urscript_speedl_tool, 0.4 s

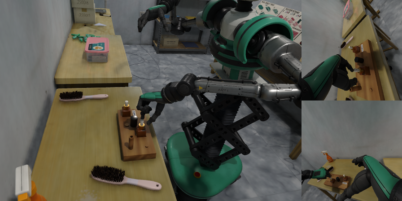R 41 255 941, 10 62 -78, -98 -6 -17, 96, tips 15 -12 123, 21 106 124, 4 106 125, -13 107 122, -28 104 102. L 31 493 597, -29 93 -23, 64 1 -77, 10, tips 15 -29 124, 15 -65 126, 6 -43 73, -10 -40 66, -21 -39 60. Camera 614, 6 56 82, 100 -10 0

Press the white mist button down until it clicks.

speedl(in_tool([0.000, 0.000, 0.000, 0.00, 0.00, 0.00]), a=5) # right
rq_move(0) # right
set_thumb([0.000, 0.000, 0.000]) # right
set_index([0.000, 0.000, 0.000]) # right
set_middle([0.000, 0.000, 0.000]) # right
set_ring([0.000, 0.000, 0.000]) # right
set_little([0.000, 0.000, 0.000]) # right
speedl(in_tool([0.006, 0.000, 0.012, 0.00, 0.00, 0.00]), a=5) # left
rq_move(227) # left
set_thumb([0.000, 0.000, 0.000]) # left
set_index([0.000, 0.000, 0.000]) # left
set_middle([0.000, 0.000, 0.000]) # left
set_ring([0.000, 0.000, 0.000]) # left
set_little([0.000, 0.000, 0.000]) # left
